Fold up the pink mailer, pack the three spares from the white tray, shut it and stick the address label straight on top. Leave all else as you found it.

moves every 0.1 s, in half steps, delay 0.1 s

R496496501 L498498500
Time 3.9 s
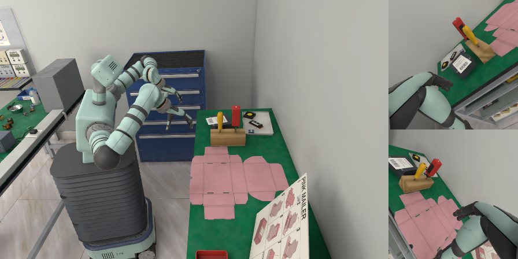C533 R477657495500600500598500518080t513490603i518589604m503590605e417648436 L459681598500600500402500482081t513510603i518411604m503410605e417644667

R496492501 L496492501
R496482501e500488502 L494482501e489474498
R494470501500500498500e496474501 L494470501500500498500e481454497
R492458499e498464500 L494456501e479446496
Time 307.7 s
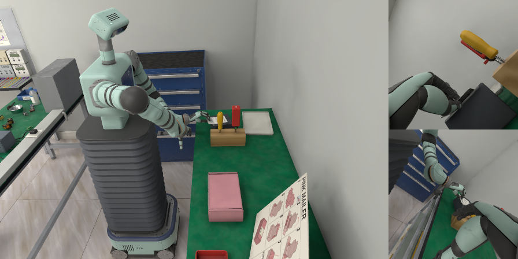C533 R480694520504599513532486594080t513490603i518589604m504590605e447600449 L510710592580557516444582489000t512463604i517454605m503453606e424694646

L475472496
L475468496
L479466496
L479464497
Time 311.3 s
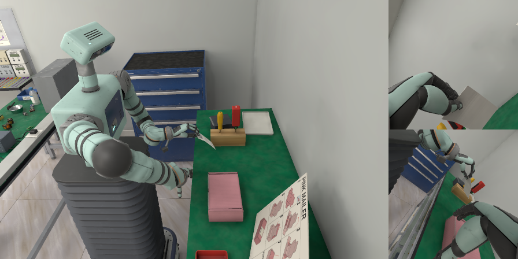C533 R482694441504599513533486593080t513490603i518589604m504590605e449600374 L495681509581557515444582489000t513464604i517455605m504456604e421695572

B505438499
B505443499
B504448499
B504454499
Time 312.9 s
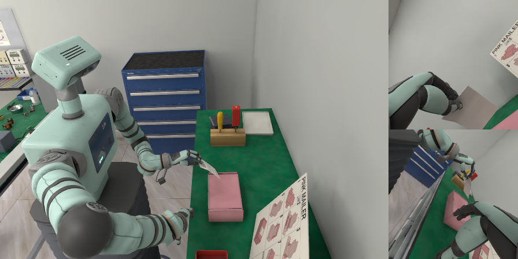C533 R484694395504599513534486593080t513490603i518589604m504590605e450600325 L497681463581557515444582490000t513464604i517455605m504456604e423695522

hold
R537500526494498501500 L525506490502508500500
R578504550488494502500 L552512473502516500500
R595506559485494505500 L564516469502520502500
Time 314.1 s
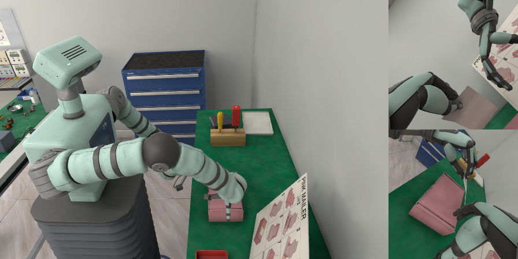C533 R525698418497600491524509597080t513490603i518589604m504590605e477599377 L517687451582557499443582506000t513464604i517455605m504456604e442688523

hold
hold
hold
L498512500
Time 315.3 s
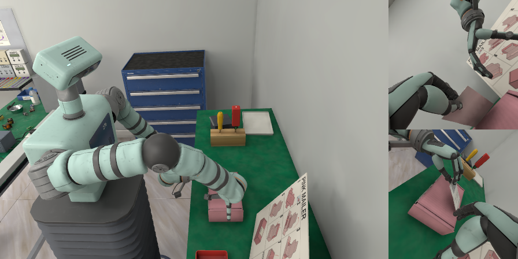C533 R525698418498600492524509597080t513490603i518589604m504590605e477599377 L514697451582557498443582505000t513464604i517455605m504456605e438690523

R507504552502492500500e508532523 L484524501e492500499
R511506563504490499500e509542519 L486524502e498498500
R511508563504490499500e508546525 L488524500e493502497
R509510561504490499500e507548529 L490524500
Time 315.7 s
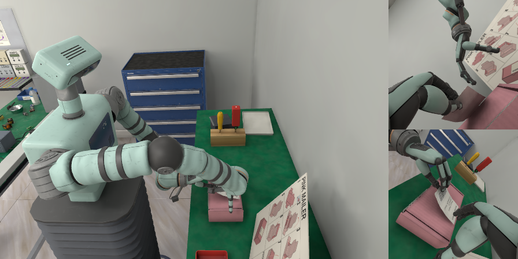C533 R527699429498600493518507598080t513490603i518589604m504590605e478605381 L511703451582557498443582505000t513464604i517455605m504456605e436691523

R508510556504490497500e507550527 L490520500
R504520536502494498500e503546520 L492520499
R501524516e503542508 L494516499
R499516504 L496508499
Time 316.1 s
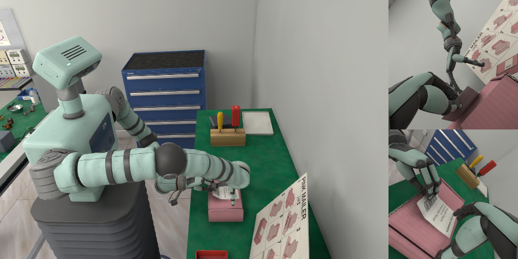C533 R529704440499600494512506599080t513490603i518589604m504590605e480616387 L510709451582557498443582505000t513464604i517455605m504456605e433692523

hold
hold
hold
hold
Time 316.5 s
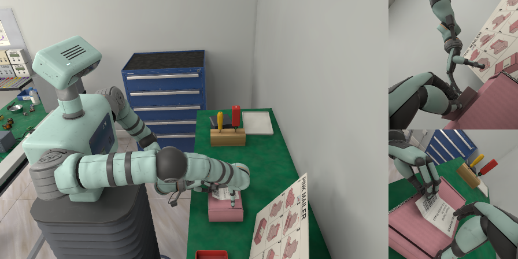C533 R529705440499600494513506599080t513490603i518589604m504590605e480617387 L510709451582557498443582505000t513464604i517455605m504456605e433692523

hold
L500496498
hold
hold
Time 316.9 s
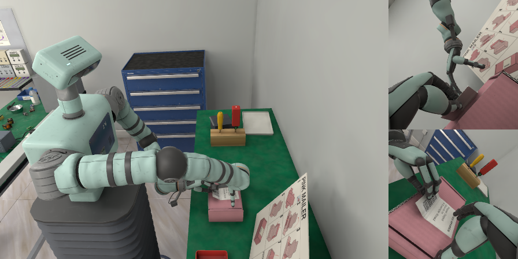C533 R529705440499600494513506599080t513490603i518589604m504590605e480617387 L510709451582557498443582505000t513464604i517455605m504456605e433692522

hold
L498496500500504500500
L498494500500506500500
L498494500500508500500
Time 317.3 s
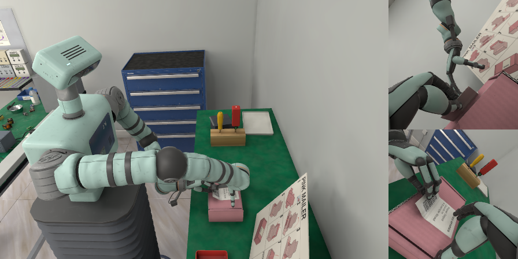C533 R529705440499600495513506599080t513490603i518589604m504590605e480617387 L510709451582557496443582507000t513464604i517455605m504456605e434692523

L498496500500508500500
hold
hold
L498498500500502500500
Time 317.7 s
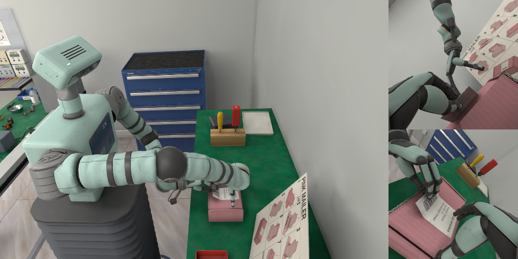C533 R529705440499600494513506599080t513490603i518589604m504590605e480617387 L510709451582557493443582509000t513464604i517455605m504456604e435690525

L498498502
hold
hold
hold
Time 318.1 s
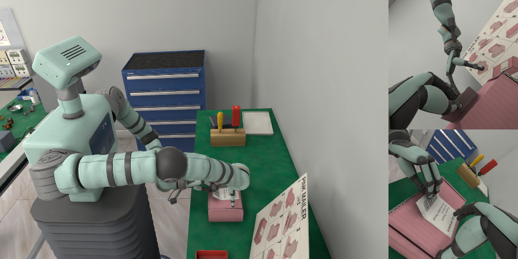C533 R529705440499600495513506599080t513490603i518589604m504590605e480617387 L510709451581557492443582509000t513464604i517455605m504456604e435690526

L497496505
L497496507
L499496504
hold
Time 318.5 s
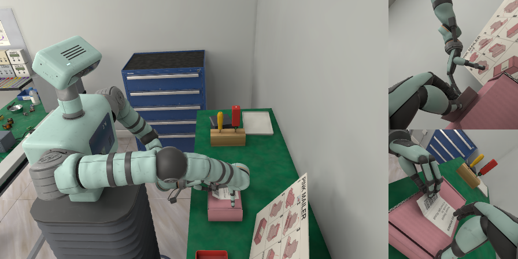C533 R529705440499600495513506599080t513490603i518589604m504590605e480617387 L510708452581557492443582509000t513464604i517455605m504456604e434690527

hold
hold
R496512503
R497524505
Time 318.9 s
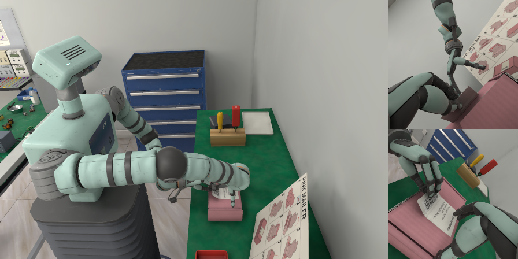C533 R529705440499600495513506599080t513490603i518589604m504590605e480617387 L510708452581557492443582509000t513464604i517455605m504456604e435690527

R496520503
R498510500
R498508498
R498506498
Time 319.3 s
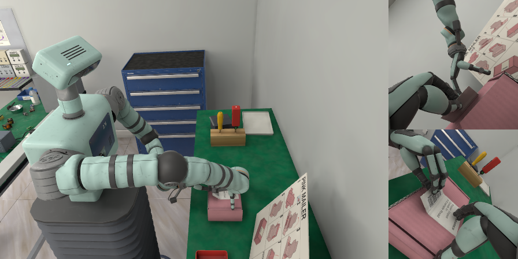C533 R529710440499600495513505599080t513490603i518589604m504590605e480622388 L510708452581557492443582509000t513464604i517455605m504456604e435690527

R496508499
R498512498m499500501
hold
hold
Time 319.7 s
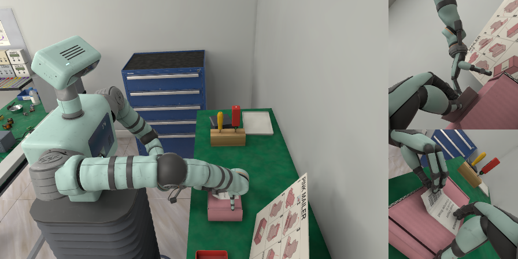C533 R529710440500600496513504599080t513490603i518589604m504590604e480623387 L510708452582557492443582509000t513464605i517455605m504456604e435690527

Rm499499502
hold
Lt500492497i500506498m500503499
R496512499 Lt500497499i500502499m500501499
R496514499m498499502 Lt500501500i500499500m500499500
L500496500t500501500i500499500
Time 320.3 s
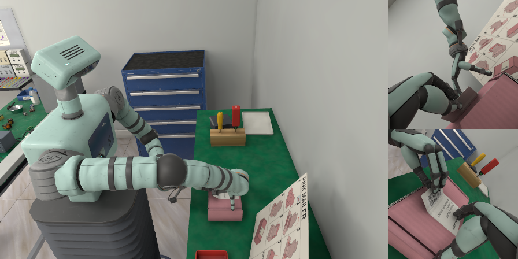C533 R529710440501600497512503599080t513490603i518589604m504590605e480623387 L510708452582557492443582509000t513464605i517455605m504456605e435690527

R498514498 L500494500t500502500i500498500m500498500
L502492500t500502500i500497500m500497500
L502492502t500507499i500494500m500494500
L500492502t500513499i500488501m500488501
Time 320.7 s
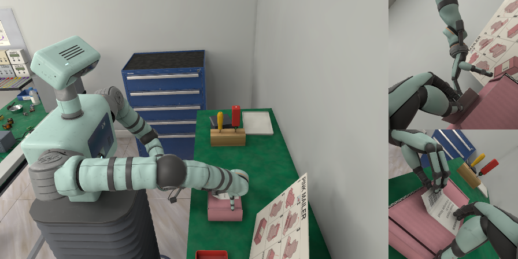C533 R529710440501600498512502599080t513490603i518589604m504589605e480624386 L510708452582557492443582509003t512468605i517452605m504453604e435690527

L500492502t500519498i500484501m500484501
Rm498500502 L500492502t500520497i501486500m500486500
L500492500t499517497i501493500m500491500
L498492500i501497500
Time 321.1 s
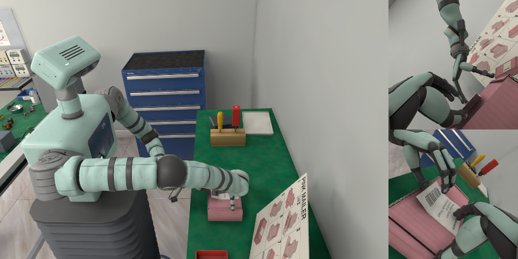C533 R529710440501600498512502599080t513490603i518589604m504590605e480624386 L511707452582557492443582509034t514485604i517437606m504438605e435690527

L494492501t498509499
L494492503t498506499
L496492503t498504500
L492494501t498501500
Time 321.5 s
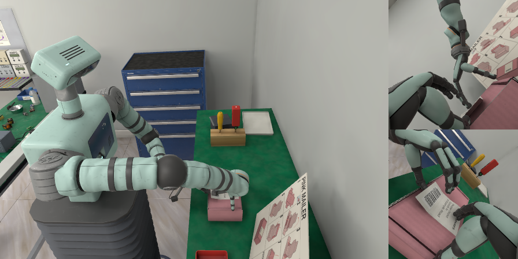C533 R529710440501600498512502599080t513490603i518589604m504590605e480623386 L511706452582557492444582509045t514492603i518435606m504435605e436689527

Rm498500501 L490498502t499496501
R498514500492502503500 L492500501t500493502
L492500501
L492498501
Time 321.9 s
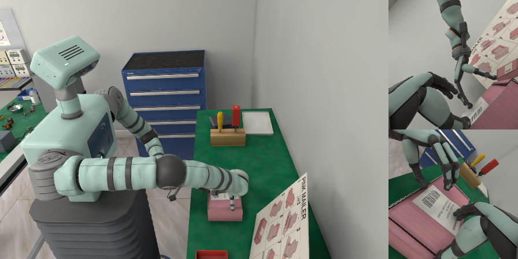C533 R529710440501600498513502599080t513490603i518589604m503589605e480624386 L509705452582557492443582509044t512491603i518435606m504435605e435690527

L488496502
L476492502
L464486502e484502511
Rm499501501 L456480502e480502512
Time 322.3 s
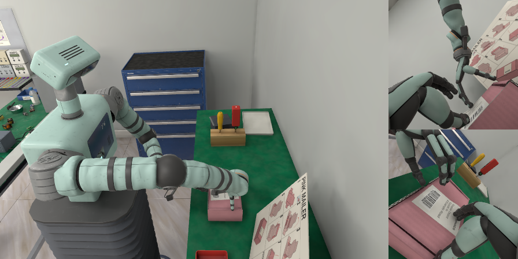C533 R529710440500600498513502599080t513490603i518589604m503589605e480624386 L506704452582557492443582509040t512488605i518435606m504434605e432690528

L452476502e473504511
L452476502e471504511
L456478502e475504508
L472486501
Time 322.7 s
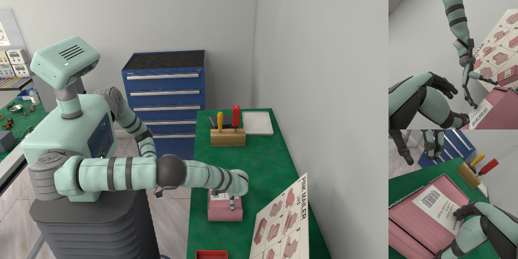C533 R529710440500600498513502599080t513490603i518589604m503589605e480624387 L495700453581557492443582509040t512488605i518435606m504434605e427691531

hold
hold
hold
hold
hold
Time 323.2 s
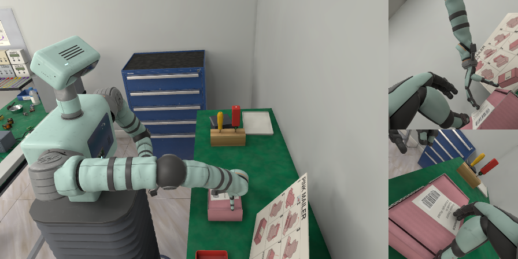C533 R529710440501600498513502599080t513490603i518589604m503590605e480624387 L491698453582557492443582509040t512488605i518435606m504434605e425691531

Rm500501501 L504502501
hold
hold
hold
R494492499
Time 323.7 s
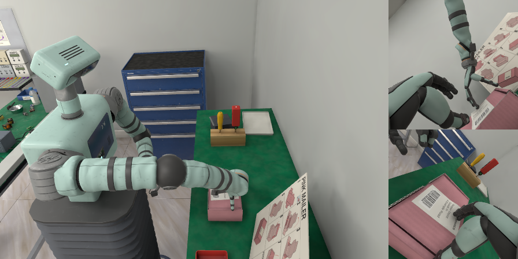C533 R529710440501600498513502599080t513490603i518589604m504590605e480624387 L492699453582557492443582509040t512488605i518435606m504434605e425691531

R486472500
R466472504
R446484503m500499499
R453500498
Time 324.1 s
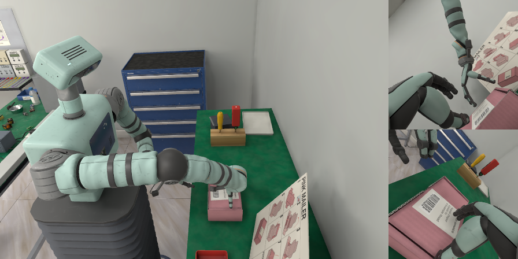C533 R526707441500600495513505599080t513490603i518589604m503591606e480617386 L493699453581558492443582509040t512488605i518435606m504434605e425691531

R469514497
R486522498
R496518501
R494492499
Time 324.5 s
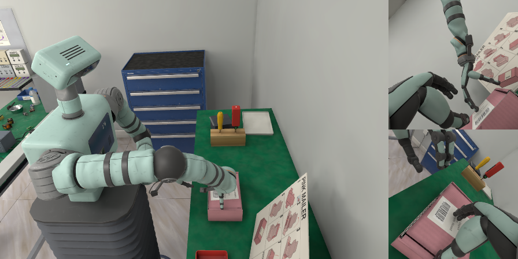C533 R519710441499600495513505599080t513490603i518589604m503590605e480615384 L492699453582557492443582509040t512488605i518435606m504434605e425691531

R482470499
R462472501
R447490501
R457506499
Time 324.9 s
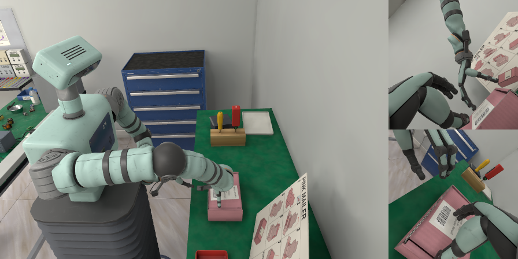C533 R515707441499600495513505599080t513490603i518589604m503590605e479610383 L492699453581557492443582509040t512488605i518435606m504434605e425691531

R478516500
R492522499
R496522501
R498512500
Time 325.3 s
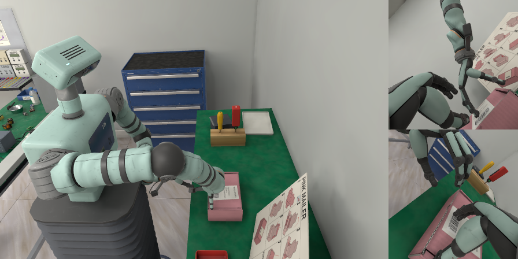C533 R509710441499600494513506599080t513490603i518589604m503590605e479611382 L492699453582557492443582509040t512488605i518435606m504434605e425691531

hold
R498506498
hold
R498498498m501500501 L499496504t500502500i500497500m500497500
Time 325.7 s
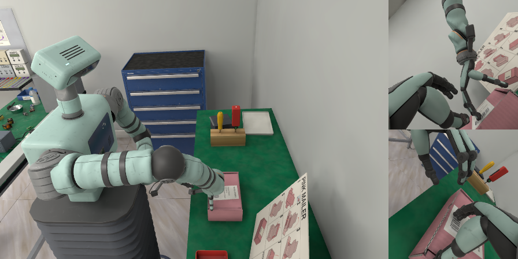C533 R509711441500600496513504599080t513490603i518589604m503590604e480612381 L492699453582557492443582509040t512488605i518435606m504434605e425691531

R492460499 L491490530498498500500t500508500i500491500m500491500
R483418495500502500500m501500501 L481484556498496500500t500513500i500486500m500486500
R465412476511514496500 L475480567498494498500t500517500i500483500m500483500
R447430452523526492500 L473478568498492498500t501516498i500488499m500484500e470472552
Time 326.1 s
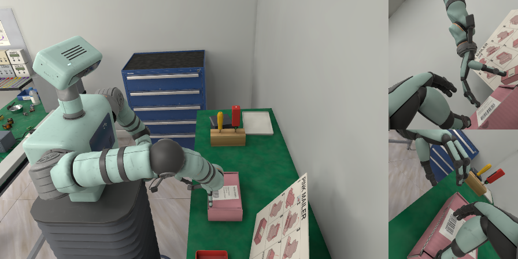C533 R507700440501600497515503599080t513490603i518589604m504590605e477600375 L490697461581558493443582507061t512497605i518423606m503424605e420688540

R438456436531534491500 L474480563498492498500i500491498e472468551
R434478426535538490500 L479482556498494500500e472468548
R436488424537540490500 L490488534498496500500
R441488431535536490500 L496494513t500501500
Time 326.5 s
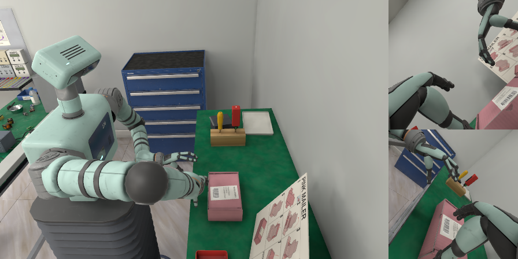C533 R494692428511598519540479589080t513490603i518589604m504590606e467610340 L485693475581558495442582503081t513509603i518414605m503411605e414681550

R462490458521522492500 Lt501501500
R485496484508508497500 Lt500501500
hold
R499498504 Lt499500500
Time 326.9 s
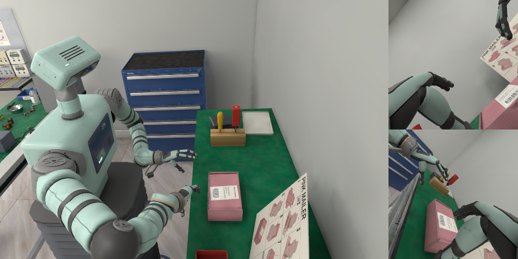C533 R488691420519594529550466579080t513490603i518589604m504590606e459617329 L485693475582558496443582503081t514510603i518413605m503411605e414681550

hold
hold
L495496497
R496496499 L493496497
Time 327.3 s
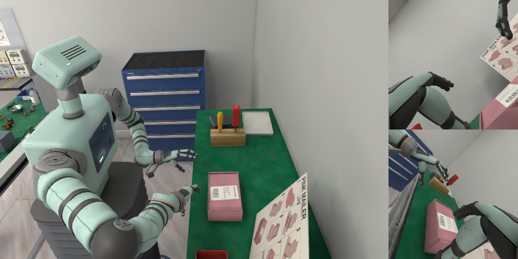C533 R488691421518594529550466579080t513490603i518589604m504590606e458618329 L485693476582558496443582502081t513511603i518413605m503411605e414682550

hold
hold
hold
hold
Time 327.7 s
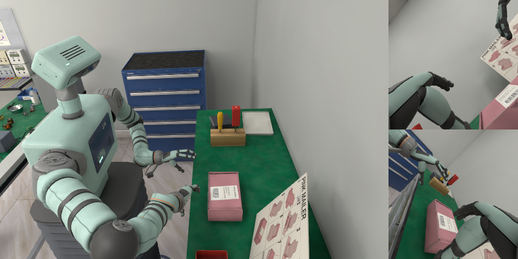C533 R488691421518594529550466579080t513490603i518589604m504590606e458617329 L485693476582558496443582502081t513511603i518412605m503411605e414682550

hold
hold
hold
hold
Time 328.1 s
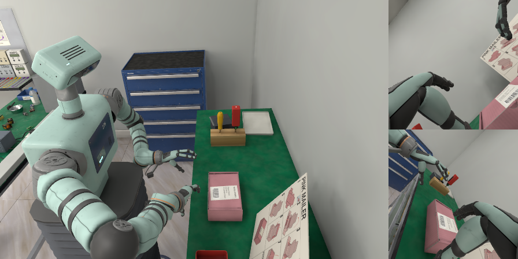C533 R488691421518594529550466579080t513490603i518589604m504590606e458617329 L485693476582558496443582502081t513511603i518412605m503411605e414682550

hold
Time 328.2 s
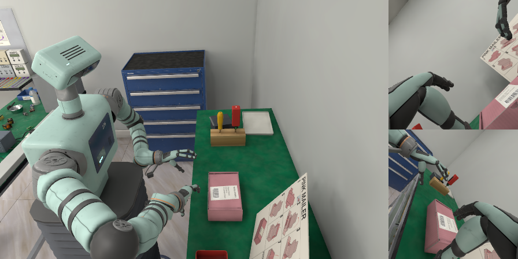C533 R488691421518594529550466579080t513490603i518589604m504590606e458617329 L485693476582558496443582502081t513511603i518412605m503411605e414682550

hold
hold
hold
hold
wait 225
done
